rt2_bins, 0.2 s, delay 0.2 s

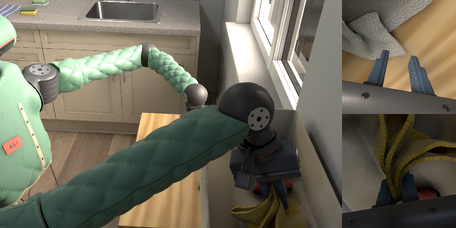R 967 -260 437, 42 3 -91, -91 -7 -42, 10. L 682 355 55, 5 4 -100, -77 -63 -7, 33. Camera 897 -751 933, -23 79 -56, 96 29 3

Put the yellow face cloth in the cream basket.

0 128 127 124 128 126 129 255 128 128 128 128 128 128 179
